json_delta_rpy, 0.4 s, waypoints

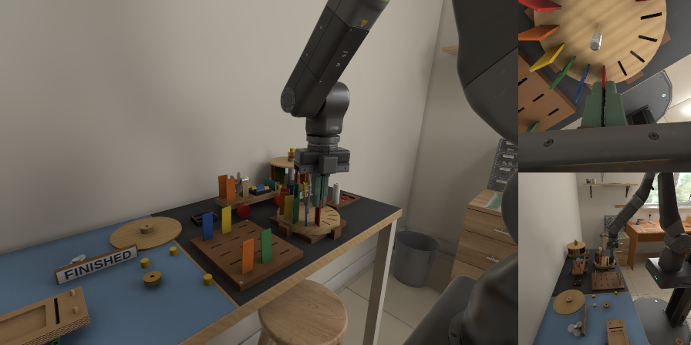R 438 -113 890, 0 0 -100, -49 -87 0, 2. Base. Camera 93 339 1117, 75 -60 -28, -63 -78 0

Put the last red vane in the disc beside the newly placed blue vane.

{"arm": {"position": {"x": -0.4, "y": 0.3, "z": -3.3}, "rotation": {"roll": -0.4, "pitch": -0.1, "yaw": 0.0}, "grip": 0.12}, "base": {"forward": -0.1, "left": -0.1, "turn_left": 0.0}}
